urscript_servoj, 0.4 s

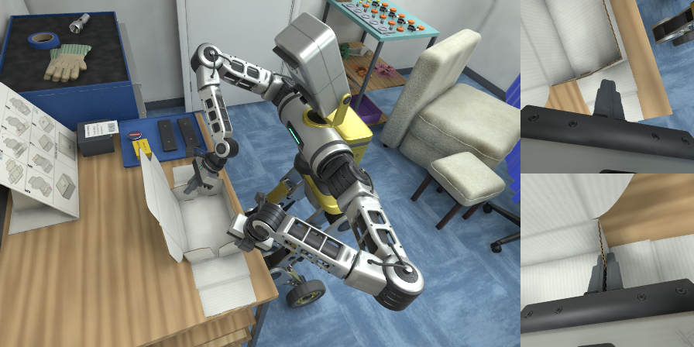R joints 116 15 -126 121 -124 66 -61, 445 -51 57, 63 -1 -78, -1 -100 0, 2. L joints 121 77 -113 129 -75 70 -77, 356 227 127, 17 -34 -92, -77 54 -34, 0. Torso joints 297. Base. Camera 535 647 902, -31 -61 -73, -93 35 10
servoj([2.0211, 0.2593, -2.1998, 2.1180, -2.1633, 1.1511, -1.0689]) # right
rq_move(250) # right
servoj([2.1203, 1.3520, -1.9785, 2.2584, -1.3091, 1.2171, -1.3488]) # left
rq_move(255) # left
set_torso([0.297])
set_base([0.000, 0.000, 0.0000])

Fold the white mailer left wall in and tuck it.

servoj([1.9987, 0.2568, -2.2105, 2.0918, -2.1479, 1.1110, -1.1069]) # right
rq_move(255) # right
servoj([2.0806, 1.4975, -1.9599, 2.1709, -1.3563, 1.2286, -1.8404]) # left
set_torso([0.296])
set_base([0.000, 0.000, -0.0001])
